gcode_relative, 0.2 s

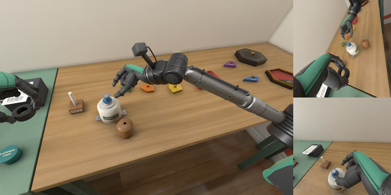R 495 -37 962, -1 71 -71, 100 1 0, 26, tips 15 18 124, 15 75 126, 6 44 74, -10 40 66, -21 39 59. L 424 198 1004, 0 -1 -100, -65 76 -1, 37, tips 15 -21 124, 23 -72 125, 6 -74 125, -10 -43 55, -22 -42 50. Base. Head -17 39. Camera 141 -25 1284, 65 -23 -73, -29 -96 4

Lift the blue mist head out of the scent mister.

T1 G91 G1 X-0.2 Y9.1 Z-5.8
T2 G91 G1 X0.0 Y0.0 Z0.0 A0.0 B0.0 C0.0 S21.7
